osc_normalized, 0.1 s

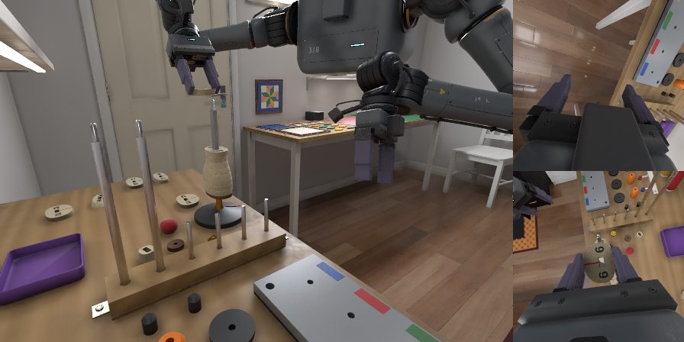R 479 -114 297, 15 60 -78, 97 -25 0, 50. L 329 224 123, 31 18 -93, 95 -10 30, 94. Base. Camera 854 386 297, -70 -64 -31, -67 74 -2

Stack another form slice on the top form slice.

[0.025, 0.104, -0.001, 0.000, 0.000, 0.000, 0.03, 0.000, 0.000, 0.000, 0.000, 0.000, 0.000, -1.00, 0.000, 0.000, 0.000]
